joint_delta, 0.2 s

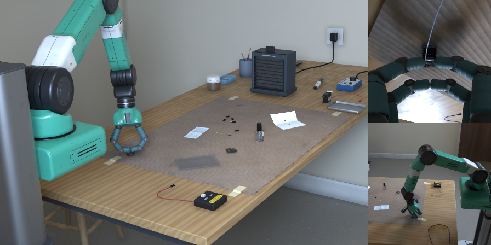R joints -17 58 102 -11 33 74, 480 103 11, -18 -17 -97, 69 -72 0, 12, tips 18 -14 131, 18 14 131, -18 8 128, -18 -8 128. Torso joints 804. Camera -916 -1122 752, 77 55 -33, 57 -82 -4

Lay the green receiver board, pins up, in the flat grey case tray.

R499502496501502500488t500504498i500493497m500500500r500499500
